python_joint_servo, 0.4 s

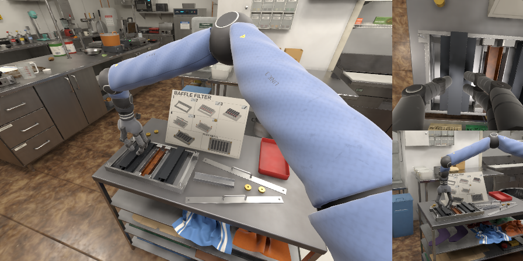R joints 109 -2 -117 78 -66 24 -71, 813 180 73, 0 0 -100, -46 -89 0, 25, tips 0 -24 177, 15 23 179, -15 23 178. Torso joints 652. Head -9 35. Camera 145 -15 634, 80 -12 -58, -15 -99 0
arm.servo_j([1.897, -0.035, -2.049, 1.369, -1.149, 0.411, -1.247])
arm.gripper.move(0.025)
arm.move_thumb(0.000, -0.024, 0.177)
arm.move_index(0.015, 0.023, 0.179)
arm.move_middle(-0.015, 0.023, 0.178)
torso.move(0.652)
head.move(-0.154, 0.617)

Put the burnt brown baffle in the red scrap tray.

arm.servo_j([1.923, 0.023, -2.033, 1.451, -1.158, 0.398, -1.232])
arm.gripper.move(0.024)
arm.move_index(0.015, 0.023, 0.178)
arm.move_middle(-0.015, 0.024, 0.178)
